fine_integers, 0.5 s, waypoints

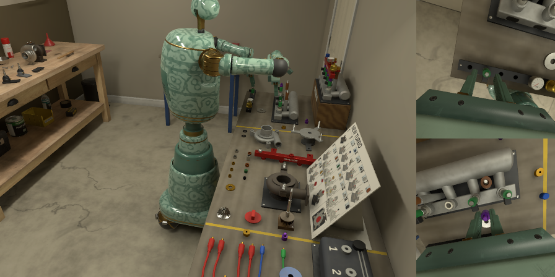R 494 -76 135, 11 -7 -99, -47 -88 1, 18. L 467 208 94, 23 -12 -97, -46 -89 0, 37. Base. Camera -371 -1675 851, 23 83 -50, 96 -27 0
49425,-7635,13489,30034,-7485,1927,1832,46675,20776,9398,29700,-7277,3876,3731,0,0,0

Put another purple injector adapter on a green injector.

53285,-6658,15298,30034,-7493,2039,0,46682,20791,9400,29696,-7272,3878,3731,-6,-19,-3
